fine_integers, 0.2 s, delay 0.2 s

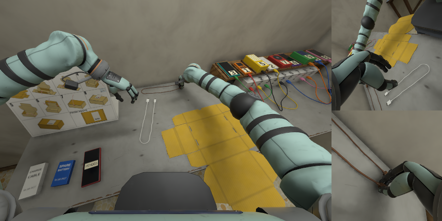R 694 -104 22, 0 0 -100, 98 17 0, 6, tips 11 29 104, 20 46 106, 6 49 105. L 407 149 216, 0 0 -100, 4 100 0, 30, tips 12 -18 104, 20 -61 105, 6 -61 105. Base. Head 0 48. Camera 124 1 535, 59 0 -81, 0 -100 0
69417,-10376,2246,20185,24036,5,561,1149,2926,10437,2042,4584,10600,618,4909,10486,40719,14918,21649,654,31404,-39,3022,1242,-1805,10445,2009,-6082,10486,576,-6091,10498,0,0,0,-12,8390

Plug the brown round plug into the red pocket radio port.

68242,-11797,10035,19382,24653,-5,0,1499,5020,9577,1756,3486,10174,518,4105,10107,40697,14898,21672,653,31405,-22,3039,1253,-1791,10444,2006,-6090,10484,573,-6099,10495,11,6,0,-11,8384
